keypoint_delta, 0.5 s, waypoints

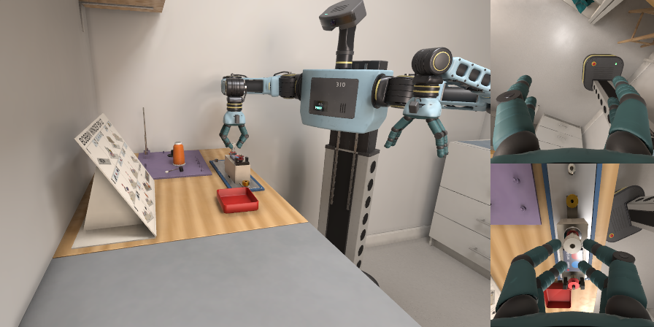R -40 277 1172, -1 100 -1, 96 1 29, 30, tips 19 -23 131, 19 23 131, -19 17 129, -19 -16 129. L 469 187 805, 0 100 0, -71 0 70, 112, tips 19 66 131, 19 -66 131, -19 -66 131, -19 66 131. Base. Camera 406, 1 29 96, 100 -2 0

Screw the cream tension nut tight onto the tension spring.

R512500519552499464450499534t500500500i500499500m500505502r500494502 L500500500 B500500500
